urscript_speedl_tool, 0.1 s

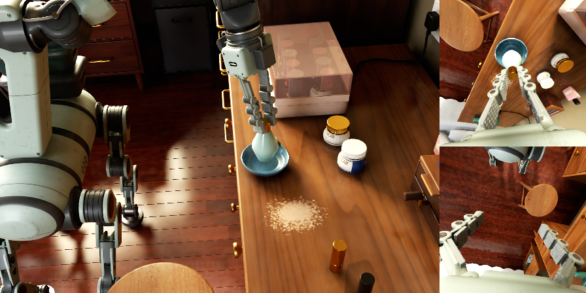R -476 446 510, 0 100 0, 100 0 3, 116. L 51 540 669, 19 97 -18, 69 0 73, 21. Camera 1419, -4 67 74, 100 6 0

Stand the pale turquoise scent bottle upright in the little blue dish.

speedl(in_tool([0.000, 0.000, 0.000, 0.00, 0.00, 0.00]), a=5) # right
rq_move(0) # right
speedl(in_tool([0.009, 0.000, 0.036, 0.00, 0.00, 0.00]), a=5) # left
rq_move(221) # left
